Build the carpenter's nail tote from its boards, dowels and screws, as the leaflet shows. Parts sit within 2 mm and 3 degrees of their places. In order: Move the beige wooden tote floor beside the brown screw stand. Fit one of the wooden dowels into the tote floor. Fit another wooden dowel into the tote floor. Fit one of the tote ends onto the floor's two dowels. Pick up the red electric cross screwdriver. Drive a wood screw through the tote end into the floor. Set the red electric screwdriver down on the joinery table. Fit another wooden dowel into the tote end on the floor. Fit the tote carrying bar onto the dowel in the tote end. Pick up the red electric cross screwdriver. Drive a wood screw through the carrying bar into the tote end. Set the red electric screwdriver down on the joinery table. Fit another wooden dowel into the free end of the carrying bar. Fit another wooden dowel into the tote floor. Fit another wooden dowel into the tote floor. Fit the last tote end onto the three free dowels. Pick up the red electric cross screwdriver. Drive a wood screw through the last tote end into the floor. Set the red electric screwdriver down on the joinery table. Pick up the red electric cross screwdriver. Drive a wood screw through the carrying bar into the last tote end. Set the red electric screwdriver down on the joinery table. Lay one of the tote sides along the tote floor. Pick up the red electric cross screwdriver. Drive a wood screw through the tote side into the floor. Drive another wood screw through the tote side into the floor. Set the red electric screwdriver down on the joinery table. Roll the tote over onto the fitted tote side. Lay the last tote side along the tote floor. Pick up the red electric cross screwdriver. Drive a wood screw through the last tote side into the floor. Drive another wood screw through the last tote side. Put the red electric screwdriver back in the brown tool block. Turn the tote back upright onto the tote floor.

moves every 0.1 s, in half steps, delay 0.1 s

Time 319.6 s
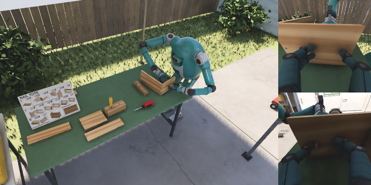C542 R591815639562525426423500436052t500465645i512535648m488533647e522761737 L599815627429526566569504572064t500547647i512466647m488467647e705815623

Lt500492500
Ri500501500 Lt500491499
Ri500499500 Lt500491499
Rt500500501i500497500 Lt500491499
Ri500495499 Lt500492500
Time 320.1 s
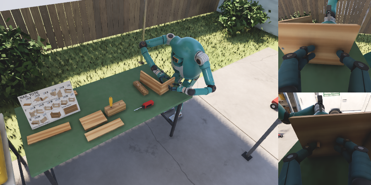C542 R591815639562526426423500436049t500470645i512539648m488533647e522761737 L599815628430526566569504572055t500539646i512467647m488467647e705815624

Rt500497501 Lt500492500
R503500496t500495502i500495499 L496500499
R500500500t500493502i500496500 L498500498t500493500
R500500502t500492502i500498500 L503500496
R499500504t500493501 L505502495
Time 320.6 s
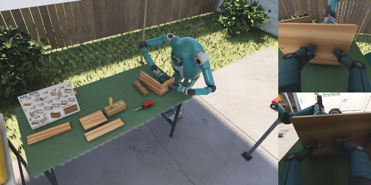C542 R591815639562525425423500436047t500469646i512533647m488533647e522761737 L599815627429526566569504572047t500531646i512467647m488467647e705815624

R495500505t500495500i500501500 L505502493t500501500
R495500507t500499500 L505500493t500504500
Rt500502499
R498500502 L502500498
R498500500
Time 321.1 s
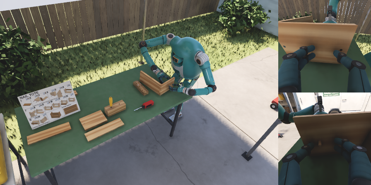C542 R590815640561525425423500437052t500464646i512533647m488533647e521760738 L600815626429526565568504573049t500533646i512467647m488467647e706814624

Lt500501500
L500500498
L510492488
L520486475
L526488468
